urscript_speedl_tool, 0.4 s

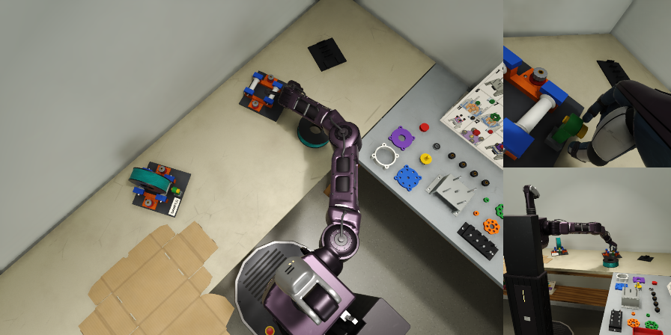R 129 1226 674, -12 99 6, 44 0 90, 16, tips 13 19 104, 13 60 105, 6 36 59, -8 34 51, -18 33 46. Base. Camera 1305, -1 96 29, 100 1 0

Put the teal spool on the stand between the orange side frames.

speedl(in_tool([-0.041, -0.003, -0.062, 0.00, 0.00, 0.00]), a=5)
rq_move(203)
set_thumb([0.000, 0.000, 0.000])
set_index([0.000, 0.000, 0.000])
set_middle([0.000, 0.001, 0.002])
set_ring([-0.001, 0.001, 0.004])
set_little([-0.002, 0.000, 0.005])
set_base([0.000, 0.000, 0.000])
